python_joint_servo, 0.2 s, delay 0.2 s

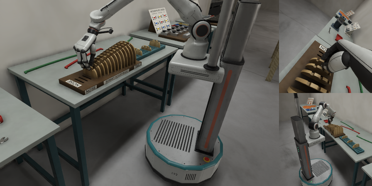R joints -20 43 84 -120 -50 105, 646 347 899, -3 -2 -100, 22 97 -3, 2, tips 22 54 177, 35 78 179, 9 78 177, -15 61 79, -31 59 72. Torso joints 553. Base. Camera -13 1271 1381, 28 -81 -51, -93 -36 6
arm.servo_j([-0.356, 0.746, 1.462, -2.103, -0.881, 1.839])
arm.gripper.move(0.002)
arm.move_thumb(0.022, 0.054, 0.177)
arm.move_index(0.035, 0.078, 0.179)
arm.move_middle(0.009, 0.078, 0.177)
arm.move_ring(-0.015, 0.061, 0.079)
arm.move_little(-0.031, 0.059, 0.072)
torso.move(0.553)
base.move(0.000, 0.000, 0.000)

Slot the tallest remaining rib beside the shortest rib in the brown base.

arm.servo_j([-0.355, 0.748, 1.457, -2.107, -0.886, 1.846])
arm.gripper.move(0.004)
arm.move_thumb(0.022, 0.053, 0.177)
arm.move_index(0.035, 0.079, 0.179)
arm.move_middle(0.009, 0.080, 0.178)
